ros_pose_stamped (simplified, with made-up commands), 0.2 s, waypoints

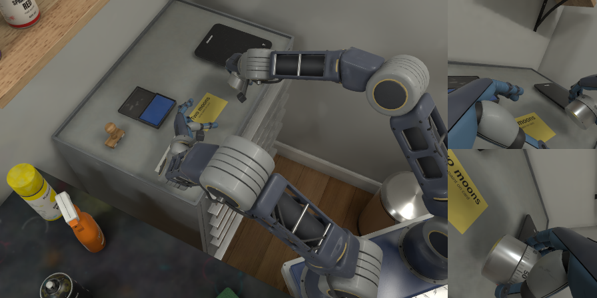R 824 155 73, 21 -33 -92, 87 49 2, 55, tips 12 7 104, 18 74 105, 4 74 105, -11 72 102. L 720 307 84, 44 -84 -32, -89 -44 -6, 81, tips 13 11 103, 20 -89 104, 5 -89 105, -9 -34 55. Camera 75 452 974, 50 -16 -85, -31 -95 0
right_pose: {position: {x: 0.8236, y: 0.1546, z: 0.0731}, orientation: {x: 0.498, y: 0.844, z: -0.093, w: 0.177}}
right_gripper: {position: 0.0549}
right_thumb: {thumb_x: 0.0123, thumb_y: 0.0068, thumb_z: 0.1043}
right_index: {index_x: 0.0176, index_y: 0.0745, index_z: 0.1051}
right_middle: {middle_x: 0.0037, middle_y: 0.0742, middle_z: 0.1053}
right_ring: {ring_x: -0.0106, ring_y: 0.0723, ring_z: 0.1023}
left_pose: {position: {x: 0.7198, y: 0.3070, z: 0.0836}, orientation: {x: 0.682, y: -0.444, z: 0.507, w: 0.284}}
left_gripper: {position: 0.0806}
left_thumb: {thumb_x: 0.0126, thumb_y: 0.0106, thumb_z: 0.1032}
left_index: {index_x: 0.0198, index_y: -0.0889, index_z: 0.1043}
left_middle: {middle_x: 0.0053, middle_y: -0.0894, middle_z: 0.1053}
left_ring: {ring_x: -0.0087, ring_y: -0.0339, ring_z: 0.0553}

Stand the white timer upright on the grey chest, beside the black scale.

right_pose: {position: {x: 0.8261, y: 0.1561, z: 0.0734}, orientation: {x: 0.439, y: 0.865, z: -0.099, w: 0.223}}
right_gripper: {position: 0.0401}
right_thumb: {thumb_x: 0.0156, thumb_y: 0.0495, thumb_z: 0.0914}
right_index: {index_x: 0.0168, index_y: 0.0499, index_z: 0.1022}
right_middle: {middle_x: 0.0033, middle_y: 0.0606, middle_z: 0.1025}
right_ring: {ring_x: -0.0103, ring_y: 0.0675, ring_z: 0.1023}
left_pose: {position: {x: 0.7339, y: 0.2995, z: 0.0786}, orientation: {x: 0.681, y: -0.445, z: 0.506, w: 0.284}}
left_thumb: {thumb_x: 0.0126, thumb_y: 0.0103, thumb_z: 0.1033}
left_index: {index_x: 0.0199, index_y: -0.0889, index_z: 0.1043}
left_middle: {middle_x: 0.0048, middle_y: -0.0895, middle_z: 0.1053}
left_ring: {ring_x: -0.0086, ring_y: -0.0335, ring_z: 0.0557}
